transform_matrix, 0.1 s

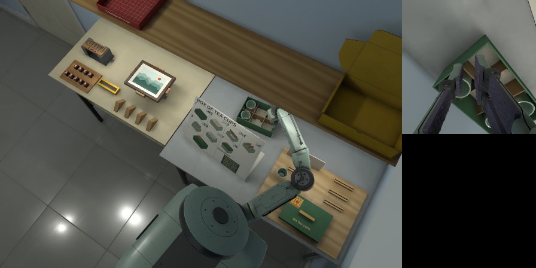R 787 143 125, 9 -1 -100, -86 50 -8, 16. Base. Camera 39 -130 1763, 25 30 -92, 65 -76 -7
matrix: -0.494 -0.865 0.090 0.787 -0.869 0.495 -0.005 0.143 -0.040 -0.081 -0.996 0.125; gripper: 0.016
base: 0.000 0.000 0.000

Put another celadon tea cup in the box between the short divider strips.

matrix: -0.635 -0.763 0.118 0.754 -0.769 0.639 -0.006 0.100 -0.071 -0.095 -0.993 0.129
